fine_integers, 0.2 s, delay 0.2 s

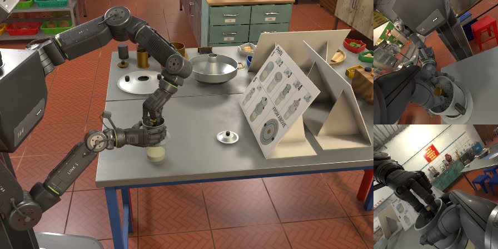R 481 133 141, 41 90 -12, 91 -41 0, 72, tips 13 -4 104, 18 81 105, 4 81 105, -11 81 102, -23 78 90. L 481 135 161, -1 0 -100, 75 66 0, 15, tips 12 -24 105, 21 -51 106, 5 -52 105, -8 -36 47, -18 -35 43. Base. Camera 726 -898 836, -11 83 -55, 99 13 0
48056,13325,14141,-16217,-10511,-14355,7240,1255,-380,10430,1754,8121,10523,353,8118,10502,-1073,8069,10198,-2263,7848,9005,48052,13469,16102,-12866,-28609,31,1481,1222,-2416,10484,2107,-5133,10607,470,-5182,10531,-820,-3579,4694,-1817,-3485,4286,0,0,0

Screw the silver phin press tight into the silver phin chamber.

48076,13281,13982,-16220,-10529,-14316,5742,1003,1750,10535,1766,7147,10722,338,7533,10507,-1073,7775,10233,-2260,7827,9012,48036,13427,16177,-6666,-30684,-22,1796,1220,-2296,10490,2056,-5367,10619,471,-5401,10552,-827,-3594,4666,-1789,-3487,4289,3,-14,-2
